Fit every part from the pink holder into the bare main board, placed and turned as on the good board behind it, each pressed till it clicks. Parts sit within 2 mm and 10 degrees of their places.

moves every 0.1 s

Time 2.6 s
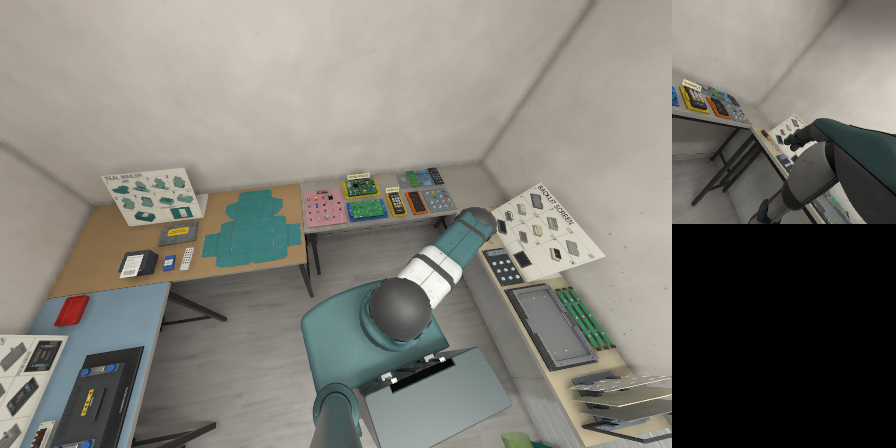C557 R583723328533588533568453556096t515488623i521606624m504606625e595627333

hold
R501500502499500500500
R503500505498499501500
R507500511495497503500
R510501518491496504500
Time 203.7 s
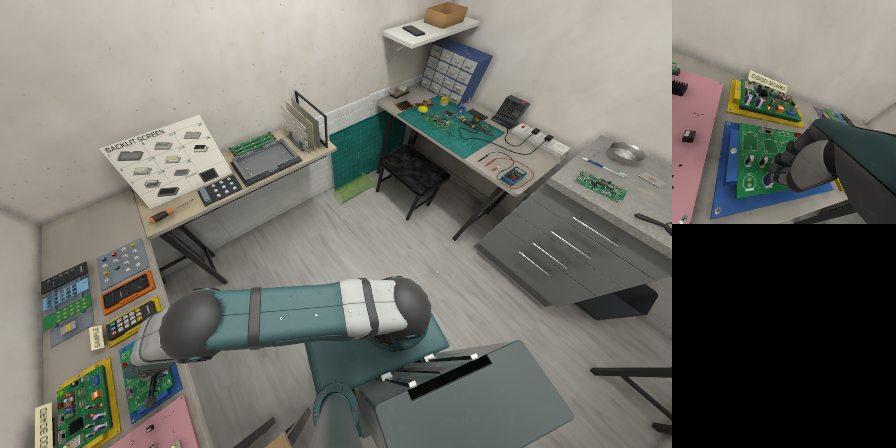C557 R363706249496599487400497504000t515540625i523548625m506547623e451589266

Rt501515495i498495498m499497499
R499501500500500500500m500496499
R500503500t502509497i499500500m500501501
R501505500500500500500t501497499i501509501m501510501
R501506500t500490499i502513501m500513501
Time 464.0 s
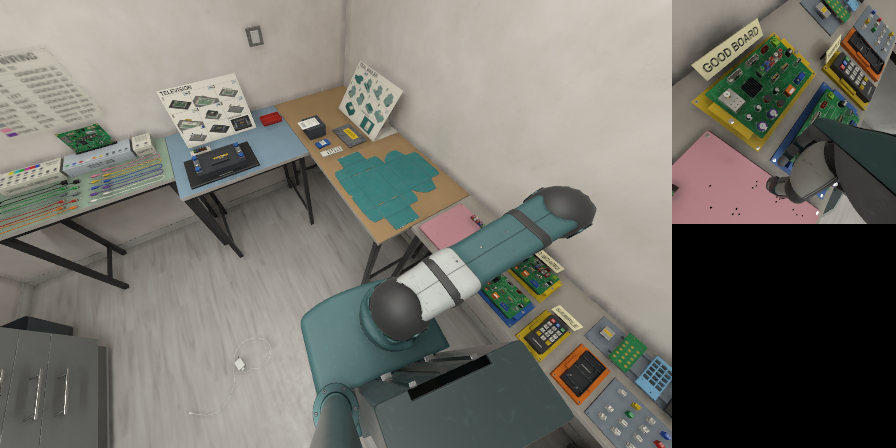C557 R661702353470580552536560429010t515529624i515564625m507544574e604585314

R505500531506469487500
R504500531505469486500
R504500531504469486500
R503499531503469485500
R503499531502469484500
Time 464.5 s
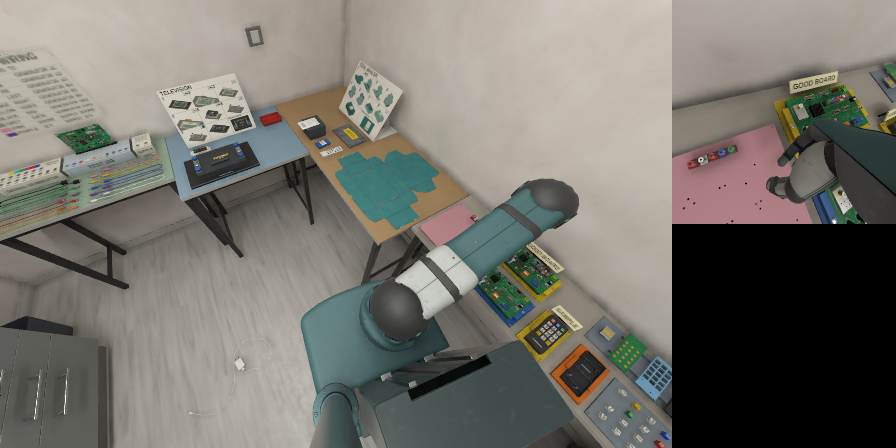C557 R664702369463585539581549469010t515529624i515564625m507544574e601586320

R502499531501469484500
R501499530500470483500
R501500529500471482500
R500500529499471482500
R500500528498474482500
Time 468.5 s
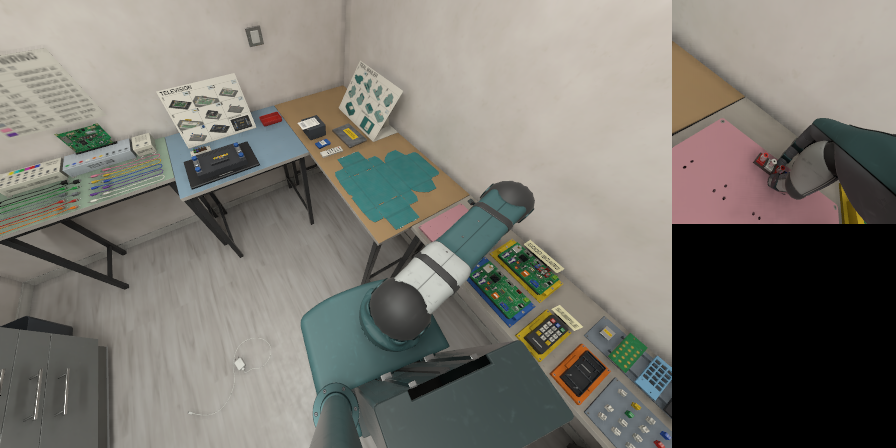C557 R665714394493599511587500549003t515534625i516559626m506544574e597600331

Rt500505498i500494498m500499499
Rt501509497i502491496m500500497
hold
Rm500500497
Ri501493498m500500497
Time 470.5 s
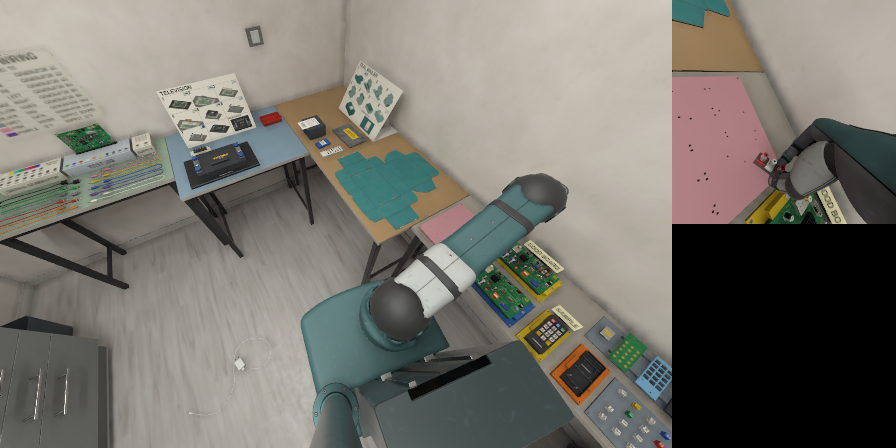C557 R670699370496595470560526576001t515535624i516558625m507544563e599587323

R507501449480470506500
R505501448482470508500
R503501448483470510500
R500501449486469511500
R498501450488468512500
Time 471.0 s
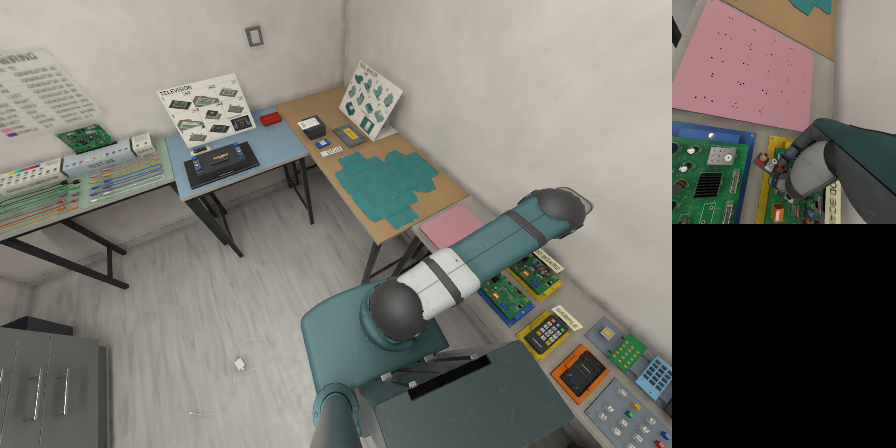C557 R672699342508583444507556583001t515535624i516558625m507544563e605589315

R495500450490468513500
R493500452493468515500
R491500454495469516500
R489500456497469517500
R487500458500469518500
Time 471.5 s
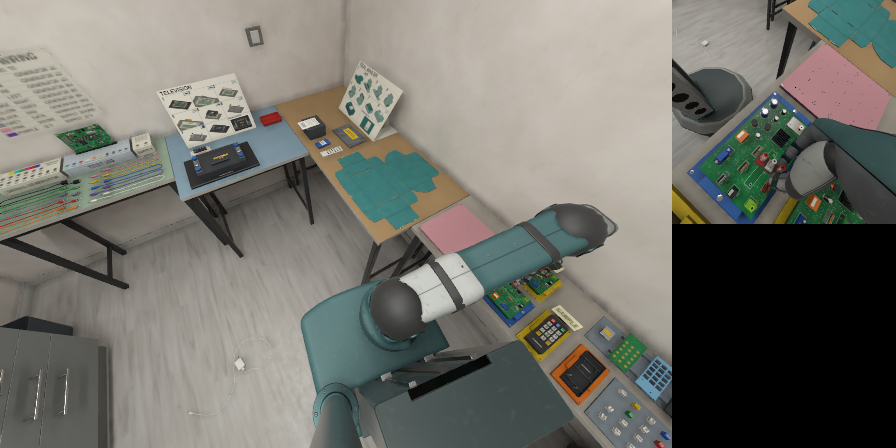C557 R669699319519580444452558566001t515535624i516558625m507544563e609589306

R486499461502469518500
R485499464505470519500
R483499466507471519500
R482499469509472519500
R482499472512473519500
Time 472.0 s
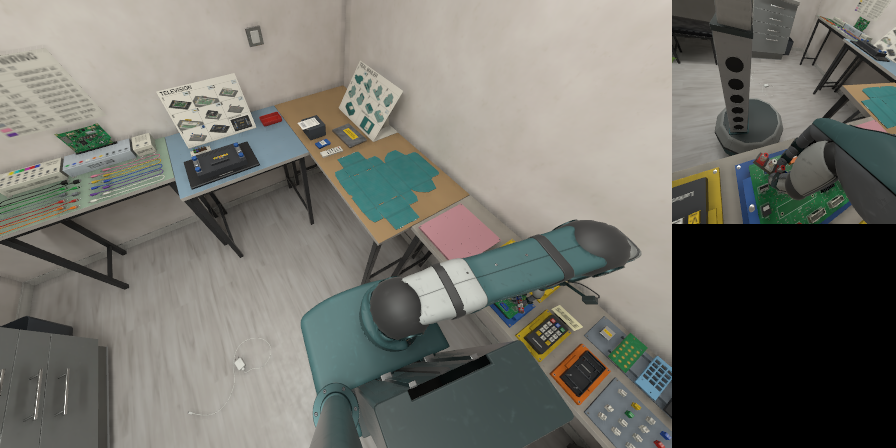C557 R660699299515593467407525527001t515535624i516558625m507544563e612589297

R483500477512476518500
R486500482511481515500
R489500487509486511500
R493500493506491508500
R496500497503495504500
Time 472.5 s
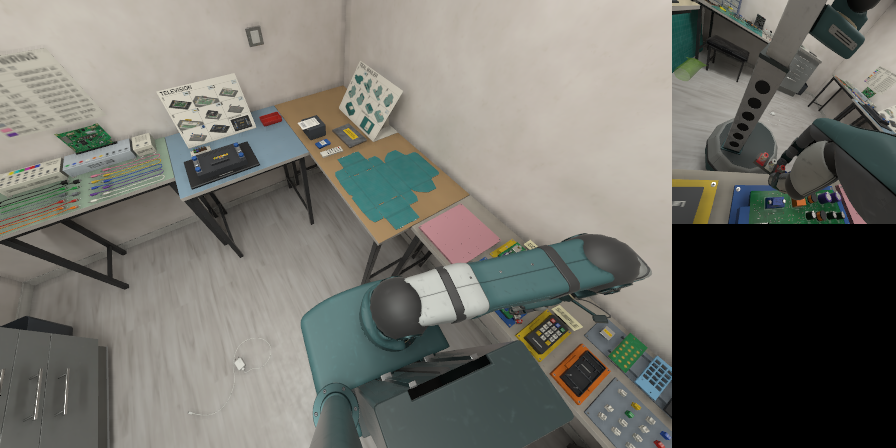C557 R653699292501599486400502502001t515535624i516558625m507544563e614591291

hold
R499500500500500500500
hold
hold
B501500504
B504500513
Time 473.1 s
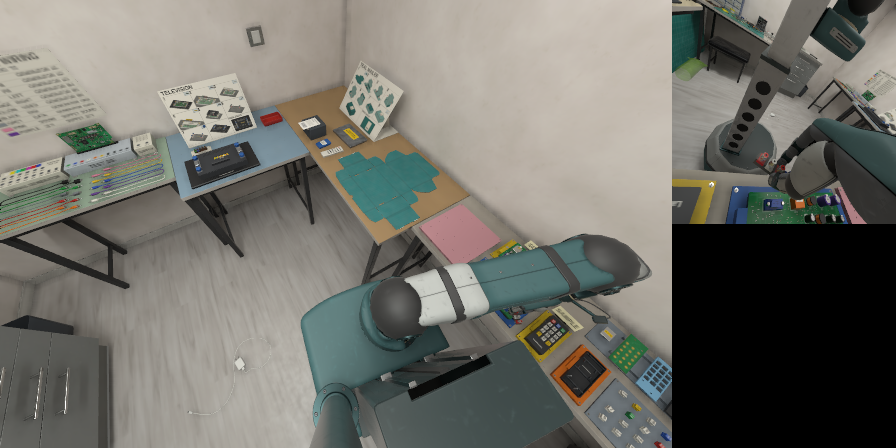C557 R653699292500599487400501501001t515535624i516558625m507544563e614591290

B507500528
R500500502 B511500543
B515501555
R499500502 B517501564
R499500502500499500500 B519501571
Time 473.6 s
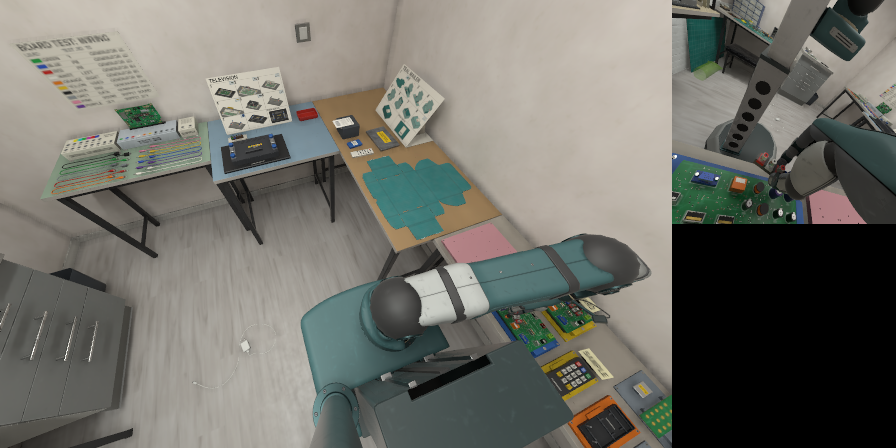C557 R653699292500599487400501501001t515535624i516558625m507544563e613591291

B520501574
B520501574
B519501571
R500499500 B517501565
B514501556
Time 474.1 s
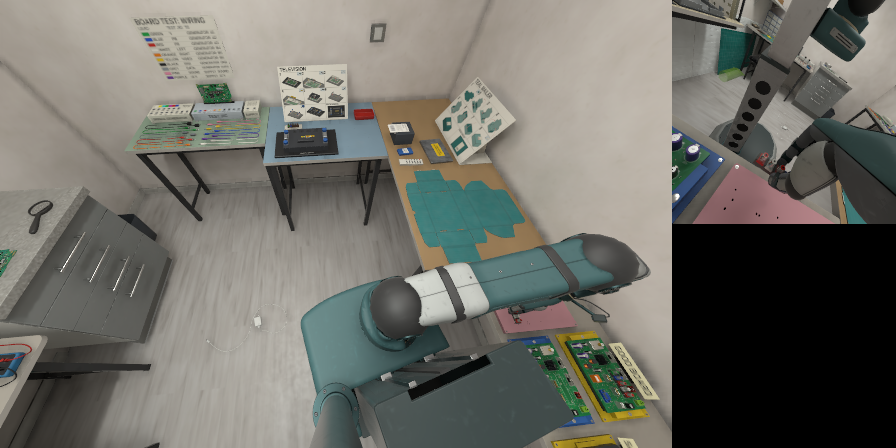C557 R653699292500599487400500500001t515535624i516558625m507544563e614591291

B512501544
R500500498 B508501529
B504500514
R500500497500501500500 B497500503
B487500499
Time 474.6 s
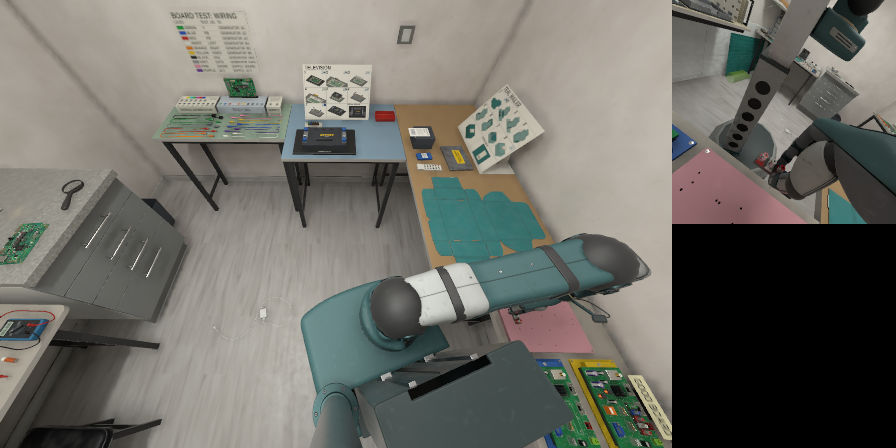C557 R653699292500599486400501501001t515535624i516558625m507544563e613591291

R501500498 B475500499
B463500500
B453500500
B444500500
B438500500
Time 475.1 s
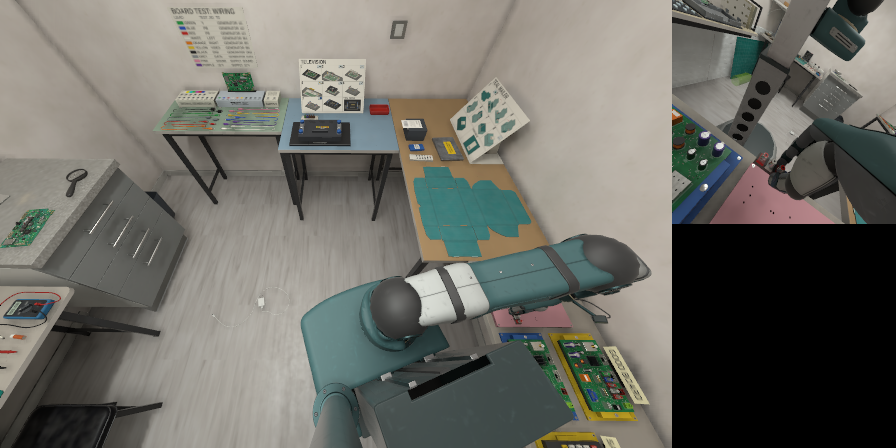C557 R653699292500599486400501501001t515535624i516558625m507544563e613591294

B435500501
B434500501
B434500500
B437500500
B444500500
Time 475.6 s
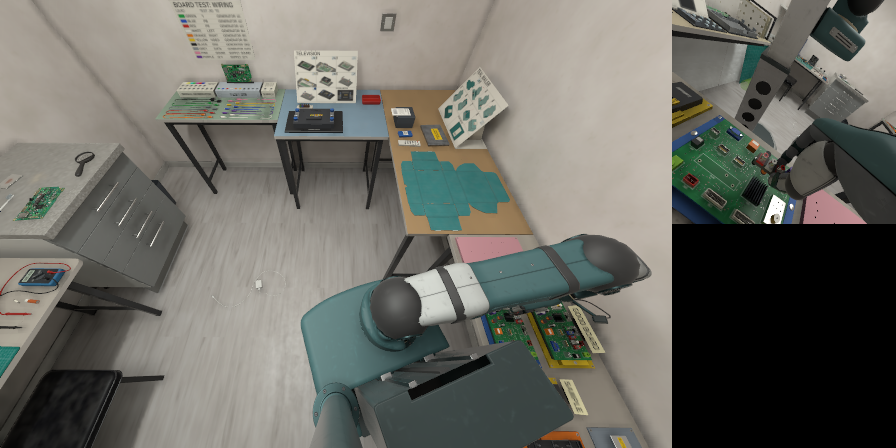C557 R653699292500599487400500501001t515535624i516558625m507544563e612591294

B452500500
B461500500
B472500500
B484500500
hold
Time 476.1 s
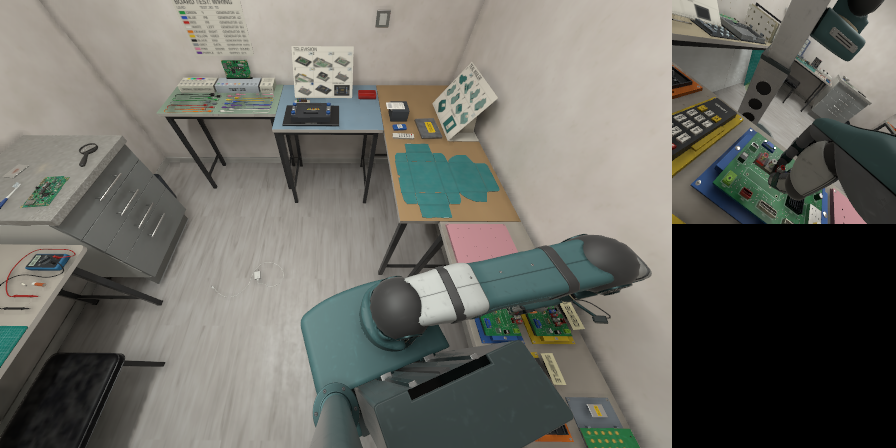C557 R653699292500599487400500501001t515535624i516558625m507544563e613591292

hold
hold
hold
hold
hold
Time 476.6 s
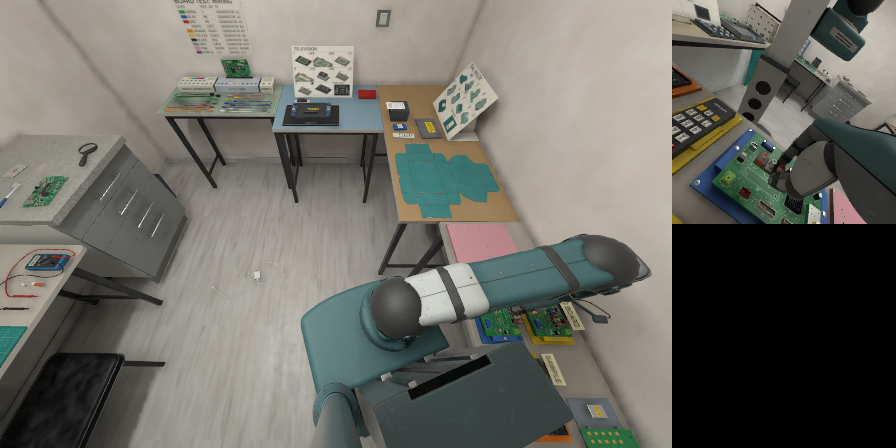C557 R653699292500599487400501501001t515535624i516558625m507544563e614591291

R499503500
R498507499
R499512500
R499515500
R499517500
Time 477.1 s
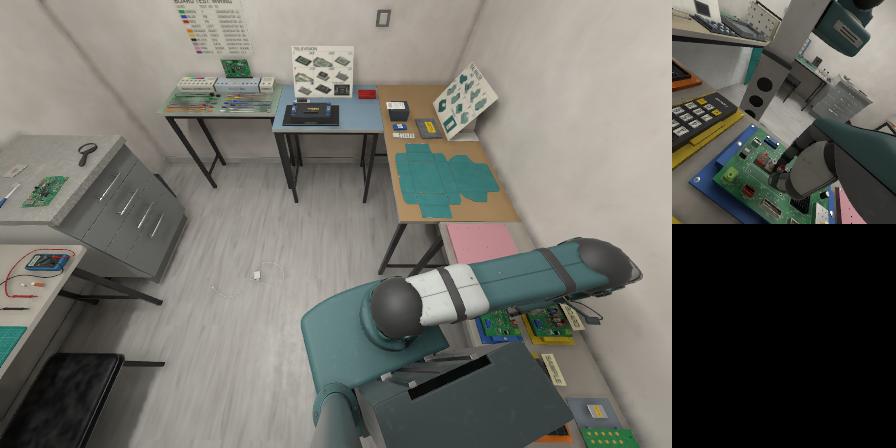C557 R653705292500599487400500501001t515535624i516558625m507544563e614594291

R500516500
R500513500
R500509500
hold
R500501500
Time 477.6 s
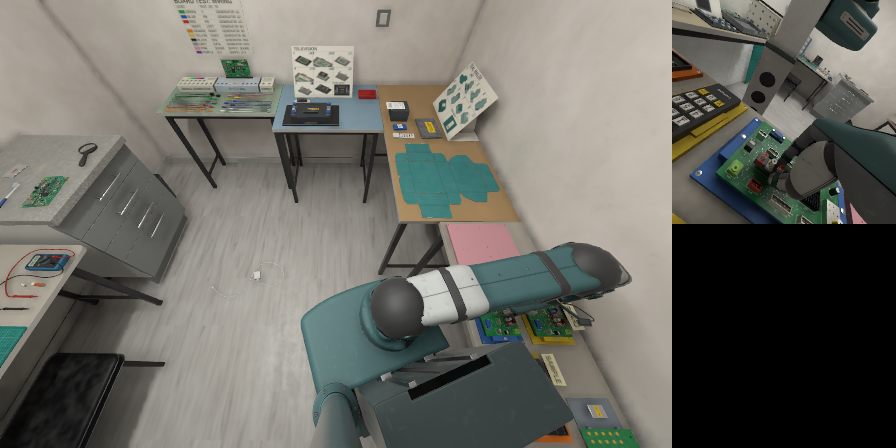C557 R653710292500599487400501501001t515535624i516558625m507544563e615599291

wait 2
R500501500
hold
R500502500500499501500
R500502500
R500503500500500500500
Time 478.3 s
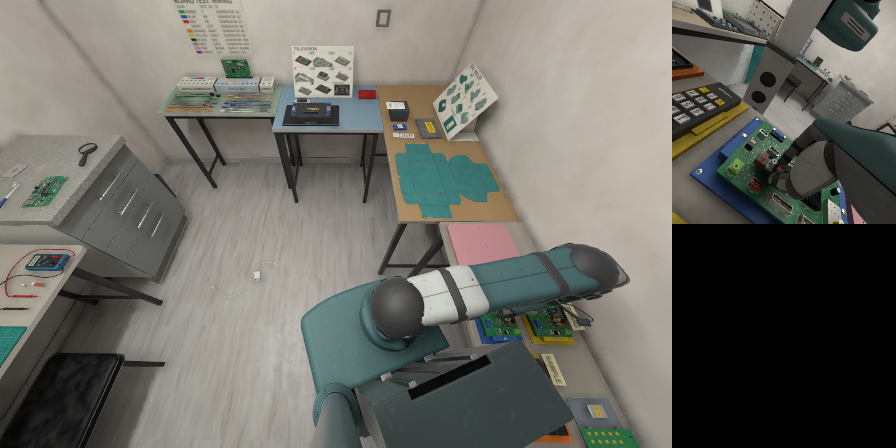C557 R653710292500599487400500501001t515535624i516558625m507544563e616601291

R500502500
hold
hold
hold
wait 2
R500500499
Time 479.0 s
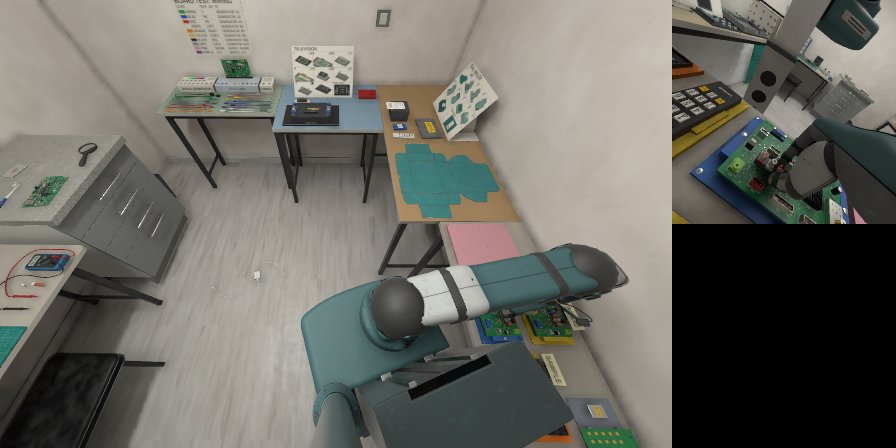C557 R653711292500599487400500501001t515535624i516558625m507544563e616601291

hold
hold
hold
Rt500504499i500496499
Rt501500500i500499500
Rt500498500i500502500
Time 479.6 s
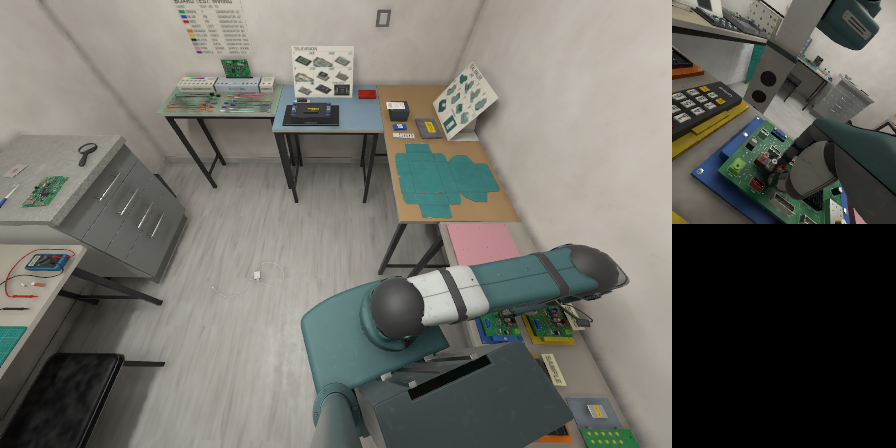C557 R653711291500599487400500501002t515534624i516559625m507544563e616601291

Rt500498500i500502500
hold
Rt500499500
R500496500i500501500m500500502
R500490500t500499500m500500504
R500486500i499502500
